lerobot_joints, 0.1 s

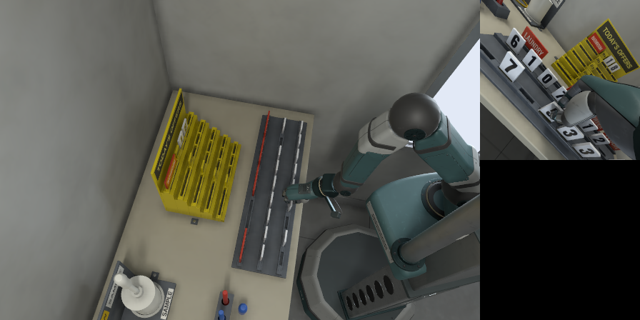R joints -66 38 141 -42 -7, 221 386 41, 12 7 -99, 31 95 10, 0, tips 15 37 124, 16 54 125, 7 43 70. Torso joints 703. Base. Camera -200 691 1245, 45 -13 -88, -22 -98 3
{"j1.pos": -65.9, "j2.pos": 37.9, "j3.pos": 140.7, "j4.pos": -41.7, "j5.pos": -7.4, "grip.pos": 0, "thumb_x.pos": 15.2, "thumb_y.pos": 37.5, "thumb_z.pos": 124.0, "index_x.pos": 16.3, "index_y.pos": 53.6, "index_z.pos": 125.3, "middle_x.pos": 6.6, "middle_y.pos": 43.4, "middle_z.pos": 70.2, "t1.pos": 703.0, "forward.pos": 0.0, "left.pos": 0.0, "turn_left.pos": 0.0}

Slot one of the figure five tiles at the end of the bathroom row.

{"j1.pos": -66.0, "j2.pos": 32.8, "j3.pos": 142.1, "j4.pos": -38.0, "j5.pos": -7.4, "grip.pos": 0, "thumb_x.pos": 16.2, "thumb_y.pos": 47.7, "thumb_z.pos": 120.8, "index_x.pos": 18.4, "index_y.pos": 43.3, "index_z.pos": 121.3, "middle_x.pos": 6.6, "middle_y.pos": 43.4, "middle_z.pos": 67.2, "t1.pos": 703.2, "forward.pos": 0.0, "left.pos": 0.0, "turn_left.pos": 0.0}
